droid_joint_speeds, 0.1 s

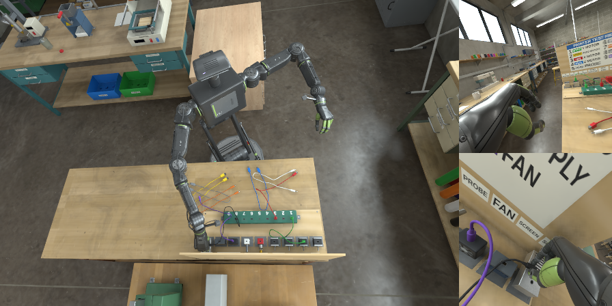R joints 82 38 -100 34 80 -44 33, 683 -480 76, 0 1 -100, 88 -47 -1, 0, tips 15 37 124, 16 58 126, 7 44 67, -9 40 60, -21 40 54. L joints 80 95 -90 108 124 -13 -14, 494 387 228, 43 -45 -79, -88 0 -48, 24, tips 15 -27 124, 24 -66 125, 6 -66 125, -10 -40 66, -22 -39 59. Torso joints 466. Base. Camera 966 -262 1492, -45 10 -89, 49 86 -15

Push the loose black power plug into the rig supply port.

[0.14, 0.08, 0.02, 0.16, -0.06, -0.14, 0.04, 1.00, 0.000, 0.000, 0.000, 0.000, 0.000, 0.000, 0.000, 0.001, -0.009, -0.010, -0.001, -0.013, -0.001, 0.002, -0.011, 0.00, 0.00, 0.00, 0.00, 0.00, 0.00, 0.00, 0.75, 0.000, 0.000, 0.000, 0.000, 0.000, 0.000, 0.000, 0.000, 0.000, 0.000, 0.000, 0.000, 0.000, 0.000, 0.000, 0.000, 0.000, 0.000, 0.00]
